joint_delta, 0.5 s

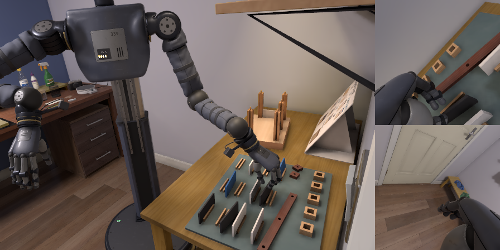R joints 55 58 -79 123 30 -71 73, 484 -208 253, 0 0 -100, 100 0 0, 96, tips 15 -12 123, 21 106 124, 4 106 125, -13 107 122, -28 104 102. L joints 3 16 14 86 -12 -65 34, 464 493 78, -11 10 -99, -69 -72 0, 13, tips 15 -32 125, 24 -61 126, 6 -61 126, -10 -40 66, -21 -39 60. Torso joints 852. Base. Camera 1176 178 664, -90 7 -42, 12 99 -9

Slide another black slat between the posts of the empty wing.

L505492495441482554520499t500499500i500500500m500500500r500500500l500500500
